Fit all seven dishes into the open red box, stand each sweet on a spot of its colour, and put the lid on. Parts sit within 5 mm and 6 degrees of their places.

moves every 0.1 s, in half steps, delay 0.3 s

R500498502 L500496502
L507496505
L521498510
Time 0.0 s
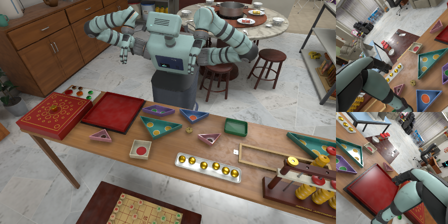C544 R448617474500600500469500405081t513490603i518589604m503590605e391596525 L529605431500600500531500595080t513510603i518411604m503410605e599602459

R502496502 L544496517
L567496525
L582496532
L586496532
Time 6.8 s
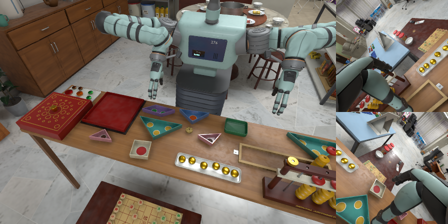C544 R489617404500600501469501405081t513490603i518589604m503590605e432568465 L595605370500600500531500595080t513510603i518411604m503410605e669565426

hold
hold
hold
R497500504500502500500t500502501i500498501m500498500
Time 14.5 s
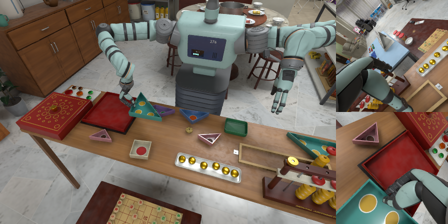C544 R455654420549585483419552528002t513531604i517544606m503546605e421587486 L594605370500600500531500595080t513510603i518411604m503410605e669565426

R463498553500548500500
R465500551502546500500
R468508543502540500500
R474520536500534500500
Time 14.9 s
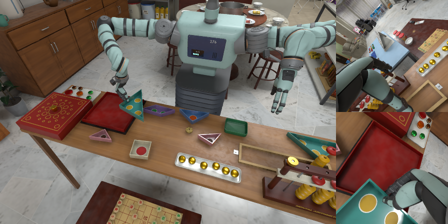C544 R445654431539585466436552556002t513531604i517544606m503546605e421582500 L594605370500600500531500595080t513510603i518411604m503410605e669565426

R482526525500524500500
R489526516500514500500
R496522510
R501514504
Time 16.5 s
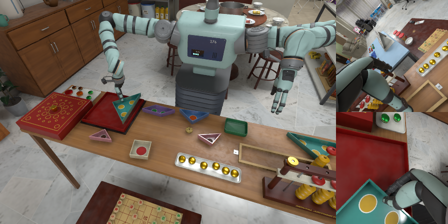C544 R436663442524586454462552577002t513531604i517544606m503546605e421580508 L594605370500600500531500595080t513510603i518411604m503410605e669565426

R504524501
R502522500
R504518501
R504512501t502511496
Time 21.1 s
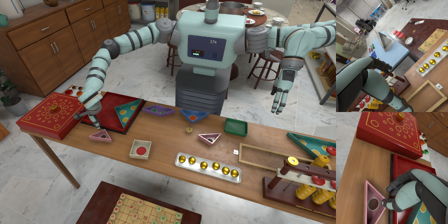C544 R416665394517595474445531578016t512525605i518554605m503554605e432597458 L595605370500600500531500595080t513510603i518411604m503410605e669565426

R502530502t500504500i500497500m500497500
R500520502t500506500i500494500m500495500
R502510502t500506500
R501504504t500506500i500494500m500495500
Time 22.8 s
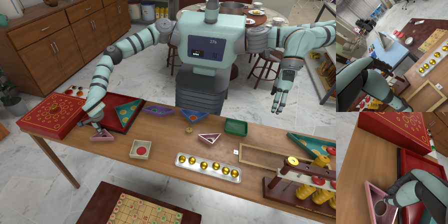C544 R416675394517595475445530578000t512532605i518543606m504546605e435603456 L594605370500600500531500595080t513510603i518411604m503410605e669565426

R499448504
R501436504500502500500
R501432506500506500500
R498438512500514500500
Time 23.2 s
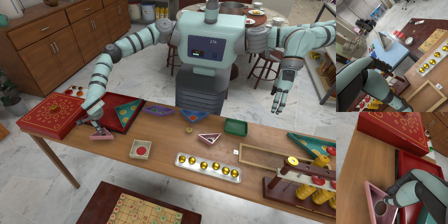C544 R415671394517595475445530578000t512532605i518543606m504546605e434601457 L594605370500600500531500595080t513510603i518411604m503410605e669565426

R497450520500522500500
R493468527500532498500
R490484535500540498500
R491494539500544500500t503509497i500499499
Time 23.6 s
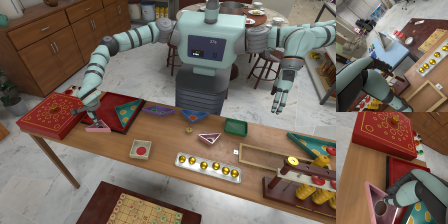C544 R415658395515595474450530581000t512532605i518543606m504546605e431592459 L595605370500600500531500595080t513510603i518411604m503410605e669565426

R491496539500546500500
R491496539500548500500
R491496541500548500500
R491496541500546500500
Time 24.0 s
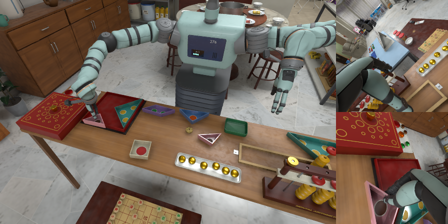C544 R413654402508595471475530592000t512532605i518543606m504546605e429590464 L594605370500600500531500595080t513510603i518411604m503410605e669565426

R491498539500546500500
R491498539500548500500
R491496539500548498500
R491496539500546498500e491514531
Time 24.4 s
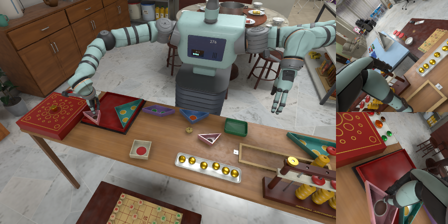C544 R410653410497595470509530595000t512532605i518543606m504546605e426591471 L594605370500600500531500595080t513510603i518411604m503410605e669565426

R492498537500546500500
R490498537500548500500
R492498537500546500500
R491498539500546500500
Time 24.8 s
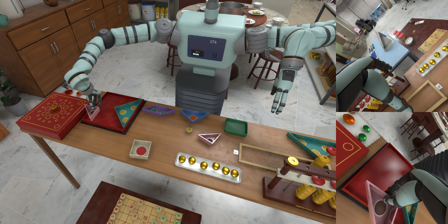C544 R408654419487595473543530585000t512532605i518543606m504546605e423592478 L594605370500600500531500595080t513510603i518411604m503410605e669565426

R492500537500544500500
R493510531500540500500
R494520525500532500500
R497524518500522500500
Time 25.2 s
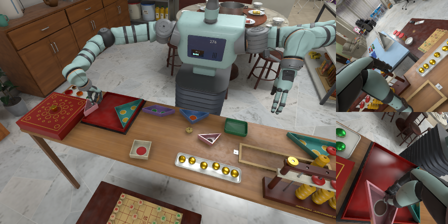C544 R405654427478595480570530565000t512532605i518543606m504546605e421593486 L594605370500600500531500595080t513510603i518411604m503410605e669565426

R498526512500514500500
R499522506
R501516504
hold
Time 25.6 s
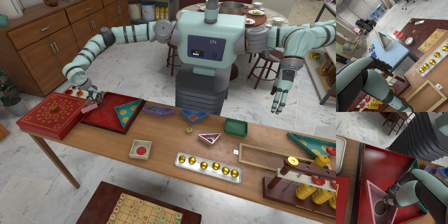C544 R403658432474595486584530546000t513532605i518543606m504546605e420596492 L594605370500600500531500595080t513510603i518411604m503410605e669565426

hold
hold
R502496500
hold
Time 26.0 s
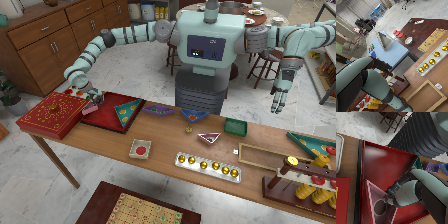C544 R403663433473596487585530543000t513532605i518543606m504546605e421598492 L594605370500600500531500595080t513510603i518411604m503410605e669565426

R502498500500504500500
R502500500500510500500
R502504498502516500500
R503508496504518501500
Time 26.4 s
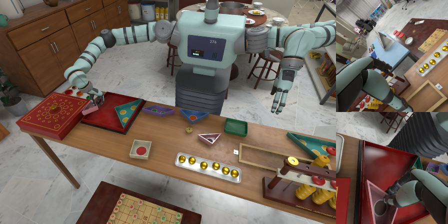C544 R403663433473595487585530543000t513532605i518543606m504546605e421598492 L594605370500600500531500595080t513510603i518411604m503410605e669565426

R504512499504516501500
R504516501502510500500
R502518500500506500500
R500520500
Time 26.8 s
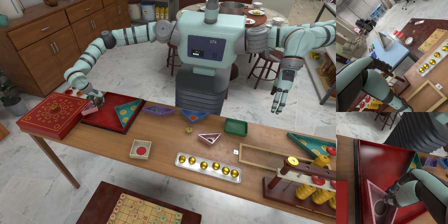C544 R403664432472596491589529535000t513532605i518543606m504546605e421599491 L594605370500600500531500595080t513510603i518411604m503410605e669565426

R500520500
R498518502
R500514502
R502508500
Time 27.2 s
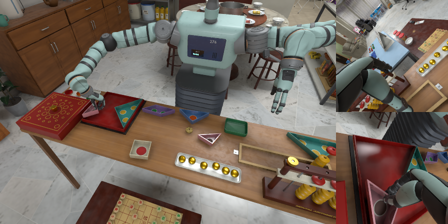C544 R403669432472596494591528530000t513532605i518544606m504546605e421602490 L594605370500600500531500595080t513510603i518411604m503410605e669565426

hold
hold
R499498504500496502500
R499498504500494502500
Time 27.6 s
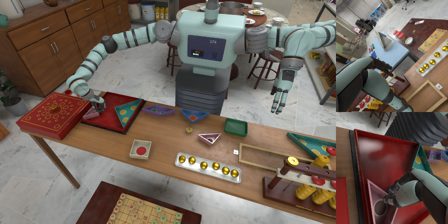C544 R403673432472596494591528530000t513532605i518544606m504546605e422605489 L594605370500600500531500595080t513510603i518411604m503410605e669565426

hold
Rt502507498i500499499
Rt501502500m500499500
Rt500499500i500501500m500501500
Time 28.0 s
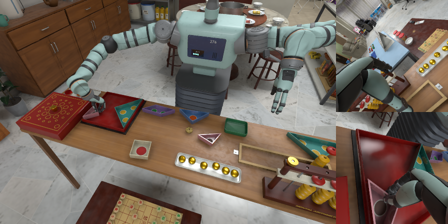C544 R403673432471596493590529532000t513532605i518544606m504546605e422604489 L594605370500600500531500595080t513510603i518411604m503410605e669565426

Rt500499500i500502501m500502500
Rt500499499i500504501m500503500
Rt500499499i500504501m500503500
Rt500495499i500507500m500506500
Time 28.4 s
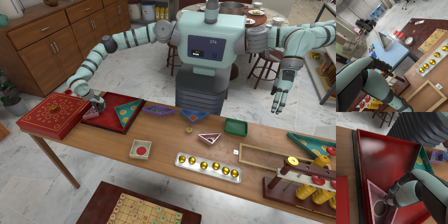C544 R403673432471596493590529532002t512530605i518543606m504546605e422604489 L594605370500600500531500595080t513510603i518411604m503410605e669565426

Ri500507499m500504500
Rt500498500i500505499m500501500
hold
R500494502t500501500m500499500
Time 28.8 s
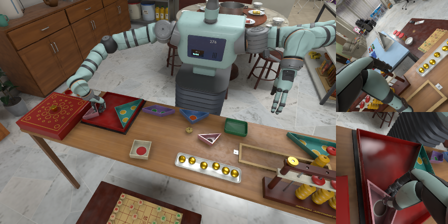C544 R403673432472596493590529532008t512528604i518547607m504550605e422604489 L594605370500600500531500595080t513510603i518411604m503410605e669565426

R500488502
R502480502t500498500i500502500m500503500
R506464501
R512450502500498500500
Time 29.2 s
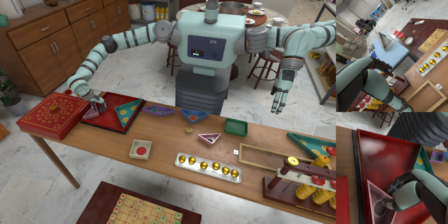C544 R403673432472596493590529532013t512526604i518552606m504551605e422604489 L594605370500600500531500595080t513510603i518411604m503410605e669565426

R530448503500494500500
R553452501500488500500
R579466501500482500500
R599482500500478500500
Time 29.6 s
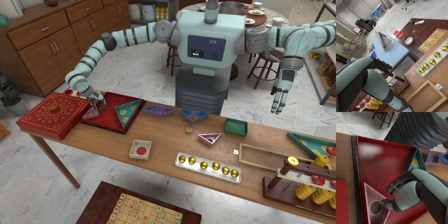C544 R404666432471596493590529533017t512524604i518554606m504554605e421600490 L594605370500600500531500595080t513510603i518411604m503410605e669565426

R615492501498476500500
R624496500498474500500
R626500501498472498500
R626500499500472498500
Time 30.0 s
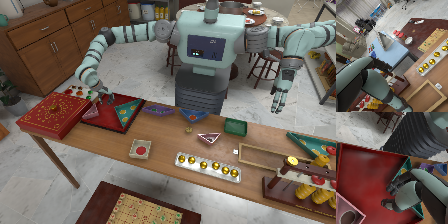C544 R420659432472595489584530544017t512524604i518554606m504554605e420596494 L594605370500600500531500595080t513510603i518411604m503410605e669565426

R626498499500472500500
R628498499498472500500
R628500501498474498500
R626500501498474498500
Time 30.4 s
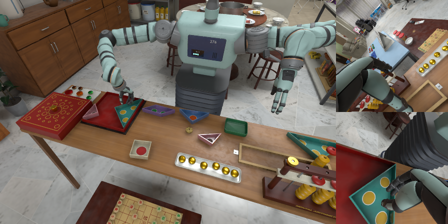C544 R443659432474595483575531558017t512524604i518554606m504554605e421599491 L594605370500600500531500595080t513510603i518411604m503410605e669565426

R626498499498472498500e541548413
R626498499498472498500
R626498501498472498500
R624498500498472500500
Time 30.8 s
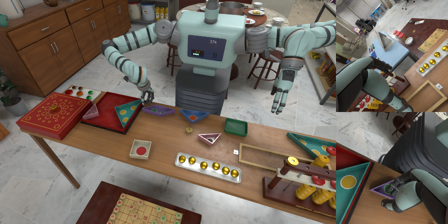C544 R474659431478595476560532573017t512524604i518554606m504554605e425607477 L595605370500600500531500595080t513510603i518411604m503410605e669565426

R624498500498472500500
R624500500498474498500
R617504501498474498500
R605508501498476498500
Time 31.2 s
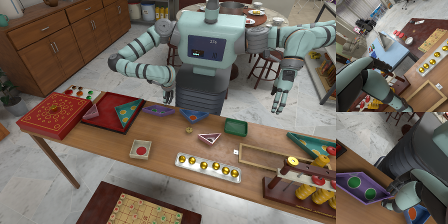C544 R502659431483594471542533584017t512524604i518554606m504554605e439615456 L595605370500600500531500595080t513510603i518411604m503410605e669565426

R583512500498482498500
R559516500498486498500e557518477
R532516501
R512512502
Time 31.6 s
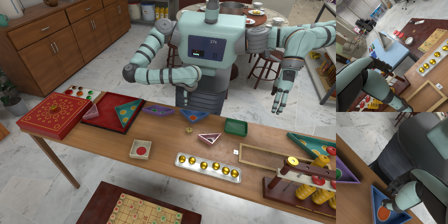C544 R528661431489594468525534591017t512524604i518554606m504554605e460619438 L595605370500600500531500595080t513510603i518411604m503410605e669565426

R502506502500498498500
hold
hold
hold
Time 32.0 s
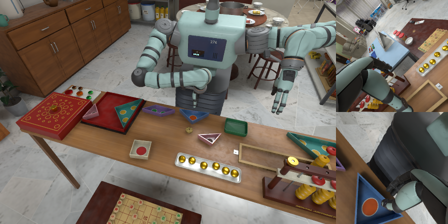C544 R536664430492594467520534592017t512524604i518554606m504554605e468622435 L595605370500600500531500595080t513510603i518411604m503410605e669565426

R500508502
R500520502
R498532502498502500500
R496542499t501503500i500496500m500498500
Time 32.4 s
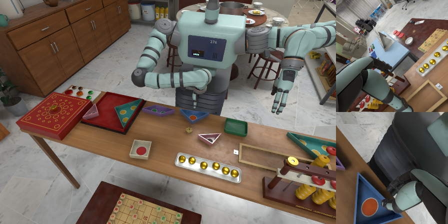C544 R537665430492594467519534592017t512524604i518554606m504554605e468622436 L595605370500600500531500595080t513510603i518411604m503410605e669565426

R498534502t501505500i500494500m500496500
R500520502t500505500i500494500m500496500
Rt500505500i500493499m500495500
Rt500504500i500493499m500495500
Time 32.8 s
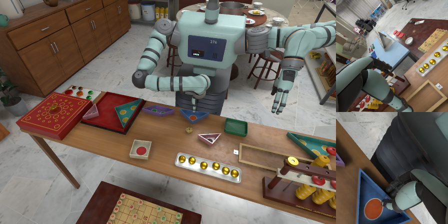C544 R536673430492594466520534592015t512525604i518552606m504553605e468625437 L595605370500600500531500595080t513510603i518411604m503410605e669565426

Rt500504500i500494500m500495500
Ri500501500m500495500
Rt500499500i500501500m500495500
Rt500504499i499496499m500500499
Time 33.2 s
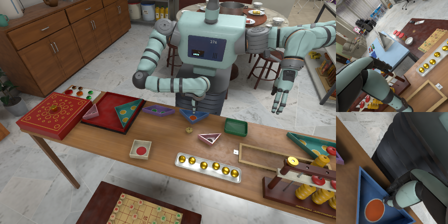C544 R536675430492594466520535592003t513530605i518545606m504548605e468627438 L595605370500600500531500595080t513510603i518411604m503410605e669565426

Rt501509497i499492498m500500499
Rt501511496
Ri500493497m500498499
Rt501509497
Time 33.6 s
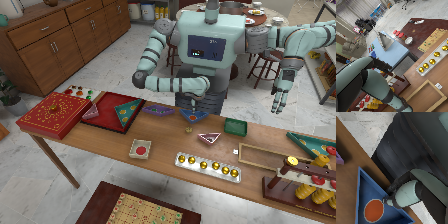C544 R536675430492594466520535592002t513530605i518544606m503545605e468627438 L595605370500600500531500595080t513510603i518411604m503410605e669565426

hold
R499490504
R499480504
R498464502
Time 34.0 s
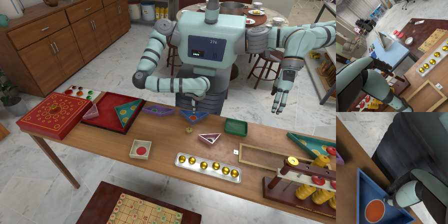C544 R536675430492594466520535592000t513531604i518544606m503545605e468627438 L595605370500600500531500595080t513510603i518411604m503410605e669565426

R498450502
R495436503500502500500
R489430504500506500500
R475440506500514500500
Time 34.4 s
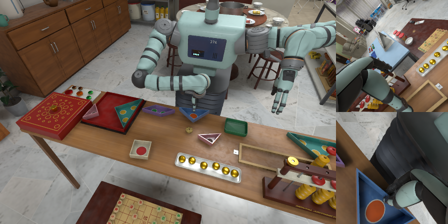C544 R536671430492594466520534592000t513531604i518543605m503545605e468625437 L595605370500600500531500595080t513510603i518411604m503410605e669565426

R460454510500522500500
R445470515500532500500e445508536
R432484517500540500500
R424494518500546500500
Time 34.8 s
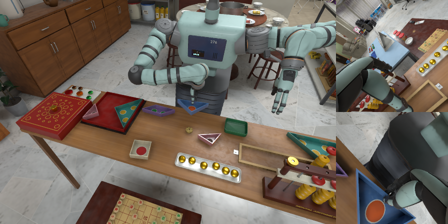C544 R532657431490594467527534590000t513531604i518543605m503545605e465618436 L595605370500600500531500595080t513510603i518411604m503410605e669565426

R420498517500548500500
R420498517500546500500
R420498517500546502500
R422498517500548502500
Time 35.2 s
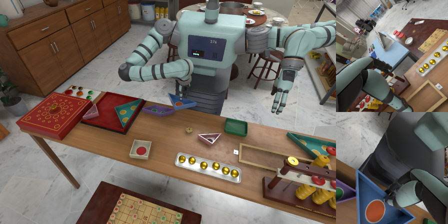C544 R517654434481594472554534577000t513531604i518543605m503545605e451621446 L595605370500600500531500595080t513510603i518411604m503410605e669565426

R420498517502548500500
R420498517502548500500
R420498517500548502500e463496591
R420498517500546502500e470492592
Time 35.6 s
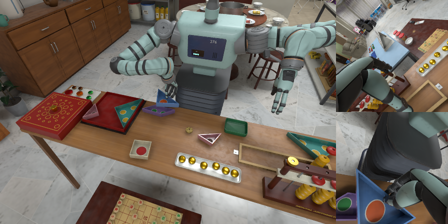C544 R499654438472594481578534552000t513531604i518543605m503545605e436622464 L595605370500600500531500595080t513510603i518411604m503410605e669565426

R420498515500546502500
R420496515500548502500
R420498517500548500500
R420498517500546500500
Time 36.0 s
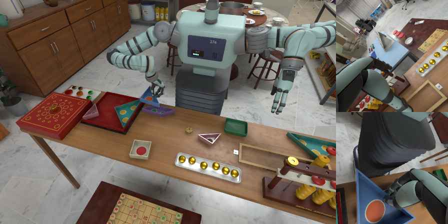C544 R481654441467594492592534522000t513531604i518543605m503545605e427621486 L594605370500600500531500595080t513510603i518411604m503410605e669565426

R418498517502546502500
R418498517502548502500
R420498515500548502500e507496558
R420498515500548502500e510502550
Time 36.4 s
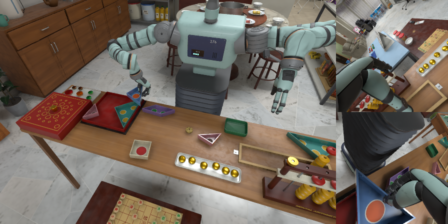C544 R463654445467594505594533487000t513531604i518543605m503545605e424616505 L594605370500600500531500595080t513510603i518411604m503410605e669565426

R420498517502548502500
R418498517502548502500
R418498517500548502500
R420498515500546502500
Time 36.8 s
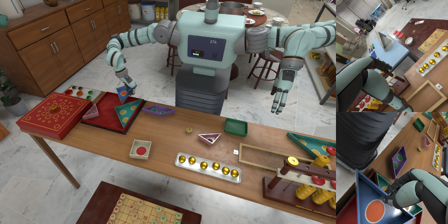C544 R445654449471594517583533455000t513531604i518543605m503545605e425614519 L594605370500600500531500595080t513510603i518411604m503410605e669565426

R424502516502544500500
R435512514502540500500
R445522511500532502500
R462526508500522502500
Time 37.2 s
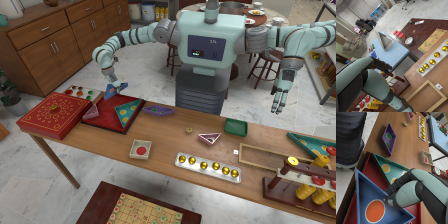C544 R427655452479594526561534429000t513531604i518543605m503545605e427614527 L594605370500600500531500595080t513510603i518411604m503410605e669565426

R479528505500514502500
R491522503t502509497m500497498
R500514502500502500500
R504506501
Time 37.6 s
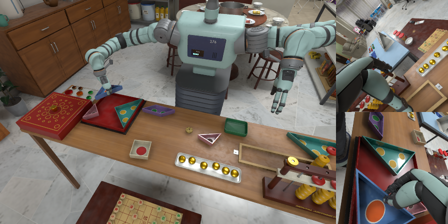C544 R416660454485594530544534417000t513531604i518543605m503545605e429617529 L594605370500600500531500595080t513510603i518411604m503410605e669565426

hold
hold
hold
hold
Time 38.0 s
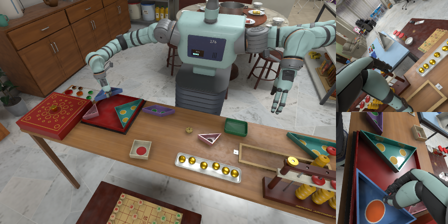C544 R415663455486594531543534416000t513531604i518543605m503545604e429619529 L594605370500600500531500595080t513510603i518411604m503410605e669565426

R502500500502504502500
R502504500502508502500
R502510498502508502500
R502516498502508502500
R502518500
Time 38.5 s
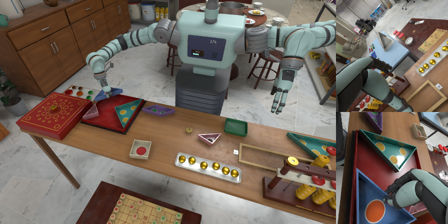C544 R415664454486594531541534416000t513531604i518543605m503545604e429619529 L594605370500600500531500595080t513510603i518411604m503410605e669565426

R502520502
R499520504
R499520506e507518497
R501514504
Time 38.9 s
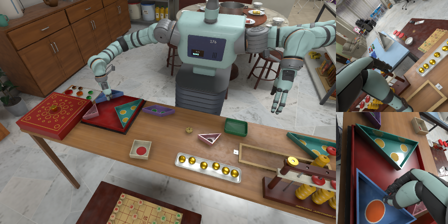C544 R415668454486593533537536414000t513531604i518543605m503545604e430621528 L594605370500600500531500595080t513510603i518411604m503410605e669565426

R502508502
hold
hold
R502498502t501507498i499496499m500498500
